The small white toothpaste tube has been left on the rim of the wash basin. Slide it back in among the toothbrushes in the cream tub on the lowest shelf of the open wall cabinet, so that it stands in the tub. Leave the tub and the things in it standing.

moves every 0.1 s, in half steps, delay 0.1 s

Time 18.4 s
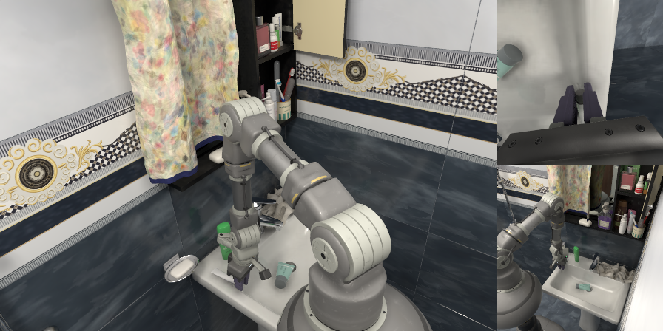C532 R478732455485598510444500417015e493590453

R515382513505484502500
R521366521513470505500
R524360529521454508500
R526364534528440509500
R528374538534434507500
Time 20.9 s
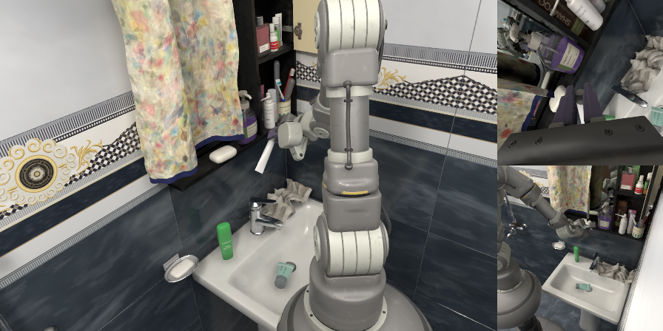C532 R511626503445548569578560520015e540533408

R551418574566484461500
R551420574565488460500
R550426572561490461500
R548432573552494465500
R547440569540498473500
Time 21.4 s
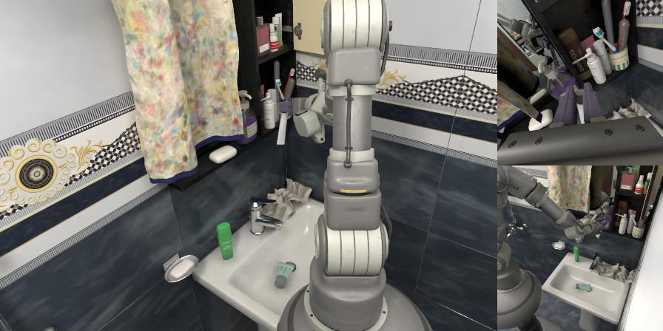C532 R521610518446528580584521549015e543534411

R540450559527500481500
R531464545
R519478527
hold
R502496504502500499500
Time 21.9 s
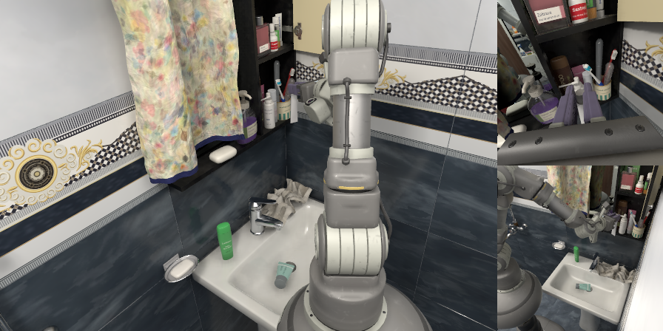C532 R529600529448519583585500552015e544536416

R500498500
hold
hold
R502486514504504500500
R502472534509506500500
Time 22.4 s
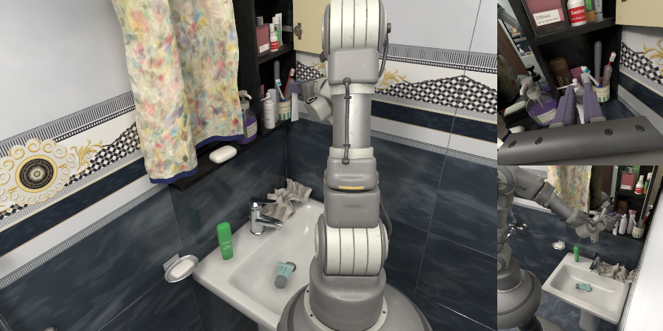C532 R529600530449519584585500552015e544536416

R503452556516510502500
R501442570521512503500
R497436576524512509500
R493436578525512513500
R491448572524512515500
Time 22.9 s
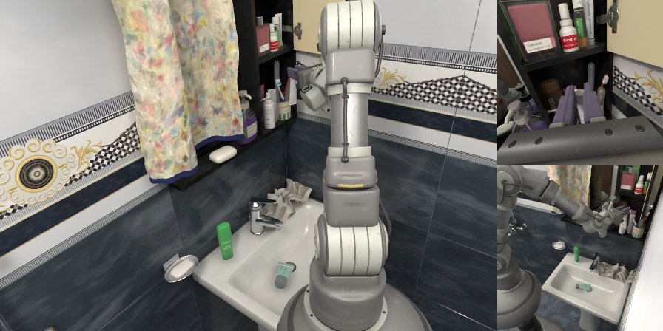C532 R529590541454508588588496547015e543538420

R490462566520512515500
R487480554517512514500
R486496546514514511500
R485516540511516510500
R483532536510516508500e488528545
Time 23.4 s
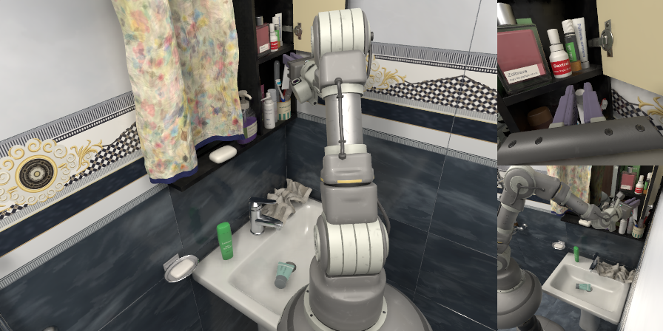C532 R526585554461492592592499539015e541542429

R482548532
R485556529502506504500
R487558524496498500500
R489556520493492499500
R491552519491486495500
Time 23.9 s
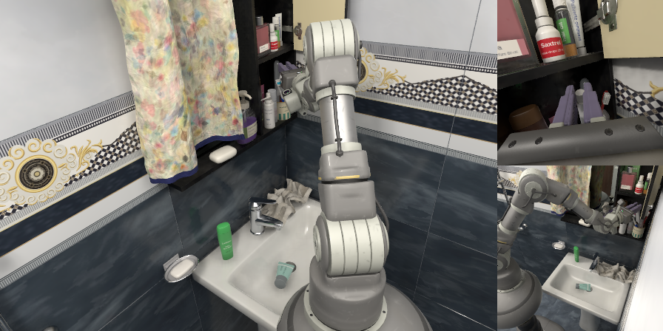C532 R523595560466489594594501534015e539548437

R495548518489484496500
R497542517488484497500
R498540514486486498500
R497536512486490498500
R497536512486494498500
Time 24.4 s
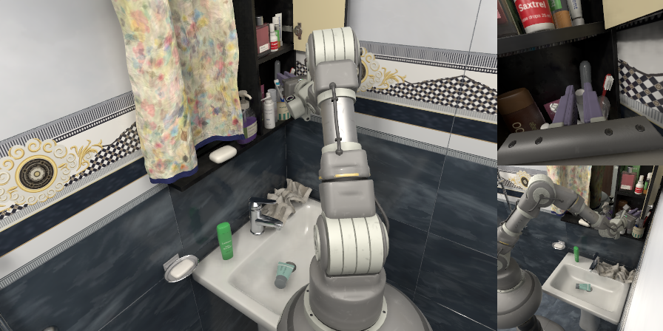C532 R522604563457497590590502543015e541553443

R497532512487498499500
R499532512487502499500
R498526510487504501500
R497524508489506500500
R498520505490506502500
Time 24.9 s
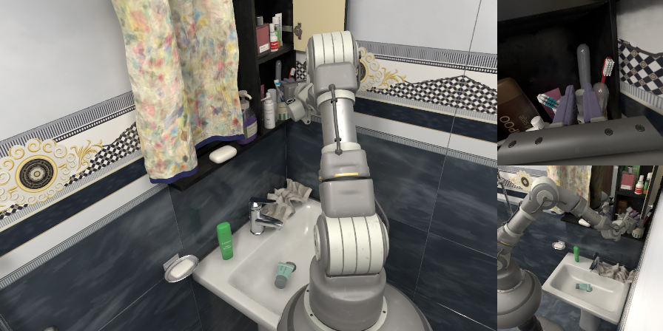C532 R521610566456506590590506543015e541556446

R500516504492506501500
R501512502
R501508502
hold
hold
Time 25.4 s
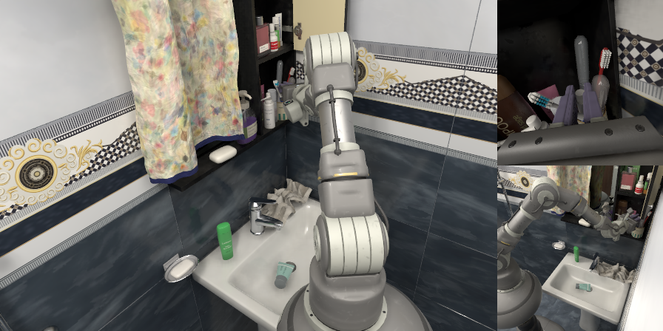C532 R521613567459509591591508540015e540556446

hold
R499500498500500500510
R499498498500500500507
hold
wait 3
R502498499
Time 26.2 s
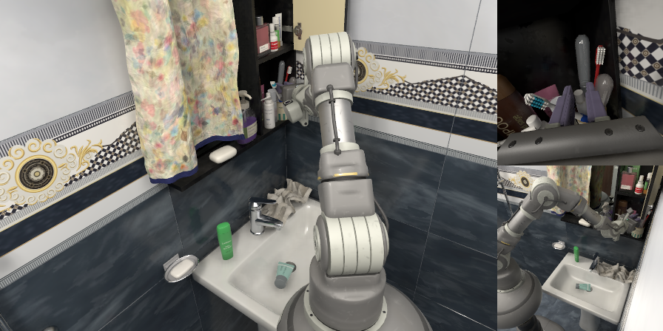C532 R521613567459509591591508540022e540556446

R505494491
R509490481
R515484469e513478475
R518478461
R522474451
R525466438
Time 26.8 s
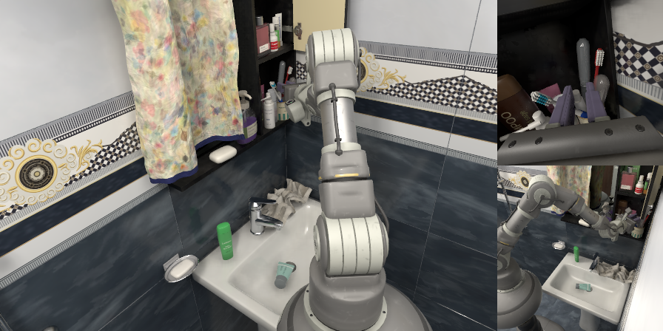C532 R523611563459509591591508540022e541554443

R532458424
R538450410
R540450409
R536452414
R528462430
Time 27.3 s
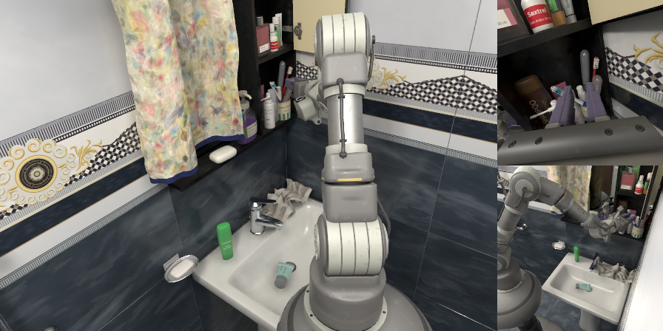C532 R530603548460509591591508540022e543544430

R521472449
R513482470
hold
hold
hold
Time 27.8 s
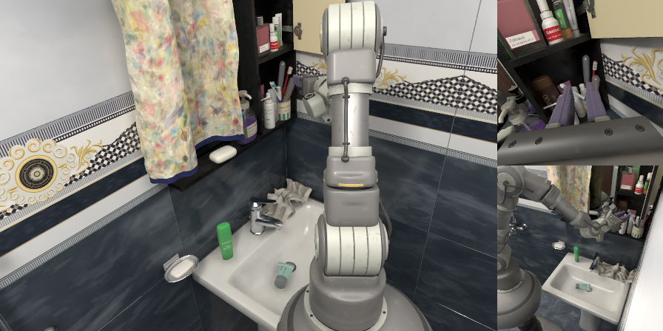C532 R534598538459509591591508540022e544538421

hold
hold
hold
hold
hold
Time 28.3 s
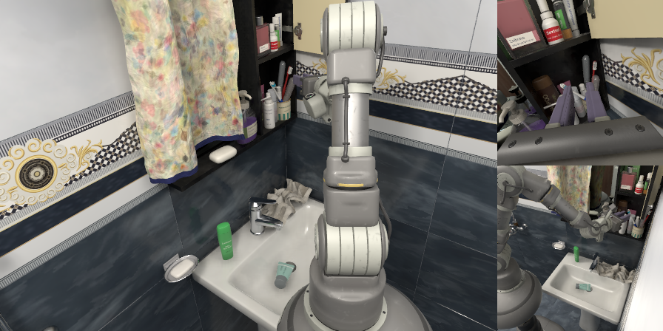C532 R534597538459509591591508540022e544538421

hold
hold
hold
hold
hold
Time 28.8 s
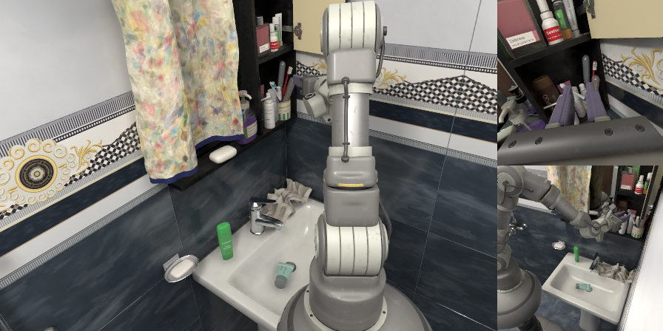C532 R534597538459509591591508540022e544538421

done
